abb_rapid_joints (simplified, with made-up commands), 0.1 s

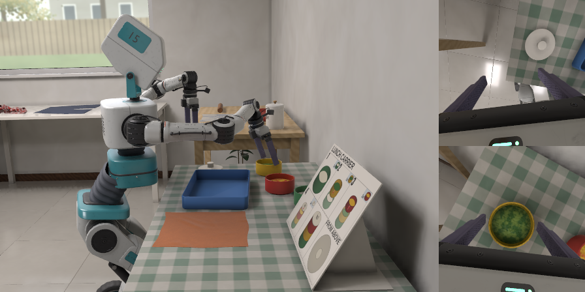R joints 86 14 -75 66 -114 88 -131, 645 -79 71, 34 0 -94, 0 -100 0, 128. L joints 113 51 -85 117 -66 103 -110, 360 200 174, 0 0 -100, 0 -100 0, 128. Torso joints 209. Base. Camera -161 -1843 571, 30 93 -22, 95 -31 -3
T_ROB_R: MoveAbsJ [86.5,13.8,-75.5,65.9,-114.0,88.0,-130.6], v10, fine, tool0;
T_ROB_R: g_MoveTo 128.0;
T_ROB_L: MoveAbsJ [113.0,50.5,-85.1,117.5,-66.0,102.8,-109.7], v10, fine, tool0;
T_ROB_L: g_MoveTo 128.0;
Set_torso [209.3];
Set_base [0.0,0.0,0.0];

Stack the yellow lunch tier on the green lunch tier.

T_ROB_R: MoveAbsJ [84.6,14.3,-76.4,66.7,-115.0,86.1,-129.9], v150, fine, tool0;
